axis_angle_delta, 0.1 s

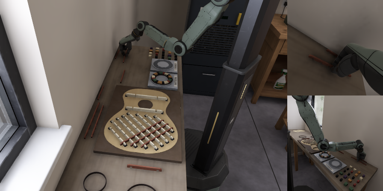R 702 76 20, 1 0 -100, 87 49 0, 0, tips 19 46 148, 22 67 150, 8 52 83, -14 48 74. Base. Camera -423 1206 865, 50 -61 -61, -75 -66 5

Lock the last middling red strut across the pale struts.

position: 0.0 0.1 0.9; rotation: -0.49 0.83 0.25 0.1; thumb: 0.1 0.7 -0.2; index: 0.1 -0.7 -0.2; middle: 0.0 0.0 -0.4; ring: 0.0 0.1 -0.3
base: 0.0 0.0 0.0
